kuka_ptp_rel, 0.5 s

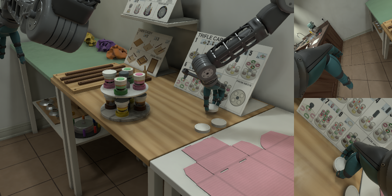R joints -42 18 -19 97 -28 -79 141, 74 -336 33, -1 0 -100, -23 -97 0, 50, tips 15 13 124, 24 79 125, 6 78 125, -10 41 62. L joints 28 15 -32 82 9 -66 31, 632 148 282, 0 0 -100, -100 0 0, 96, tips 15 12 123, 21 -106 124, 4 -106 125, -13 -107 122. Torso joints 768. Base. Camera -246 750 551, 46 -79 -40, -87 -50 -1

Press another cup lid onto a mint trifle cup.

R: PTP_REL {A1 -2.23, A2 7.78, A3 -3.15, A4 18.70, A5 -1.47, A6 -8.06, A7 -13.56}
R: GRIP(35.3)
R: SET_ring({ring_x 0.0, ring_y 1.1, ring_z -4.8})
